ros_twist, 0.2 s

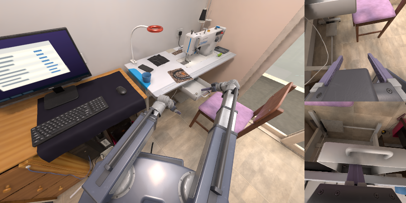R 774 -324 688, 49 49 -72, -71 71 0, 0. L 532 -90 665, 39 -43 -81, -74 -67 0, 80. Camera 37 12 1316, 64 11 -76, 17 -99 0

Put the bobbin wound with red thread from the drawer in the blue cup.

right_twist: {linear: {x: -0.011, y: -0.010, z: 0.001}, angular: {x: 0.00, y: 0.00, z: 0.00}}
right_gripper: {position: 0.000}
left_twist: {linear: {x: 0.000, y: 0.002, z: 0.000}, angular: {x: 0.00, y: 0.00, z: 0.00}}
left_gripper: {position: 0.080}
